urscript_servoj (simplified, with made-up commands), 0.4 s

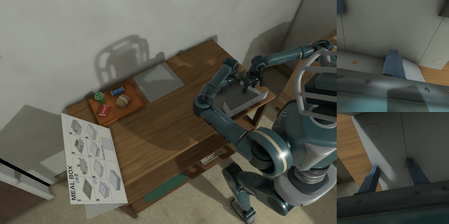R joints 88 37 -97 105 -94 82 -111, 440 -130 13, 1 0 -100, 1 100 0, 59. L joints 87 13 -91 79 -94 87 -114, 501 13 39, 4 0 -100, 1 100 0, 0. Torso joints 299. Base. Camera -83 639 1075, 51 -22 -83, -50 -86 -8
right: servoj([1.5310, 0.6425, -1.6911, 1.8260, -1.6462, 1.4343, -1.9391])
right: rq_move(117)
left: servoj([1.5251, 0.2295, -1.5914, 1.3870, -1.6410, 1.5161, -1.9962])
left: rq_move(255)
set_torso([0.299])
set_base([0.000, 0.000, 0.0000])

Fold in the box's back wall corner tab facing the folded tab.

right: servoj([1.5239, 0.6428, -1.6965, 1.8247, -1.6523, 1.4278, -1.9397])
left: servoj([1.5675, 0.1911, -1.5580, 1.2677, -1.5766, 1.5874, -2.0796])
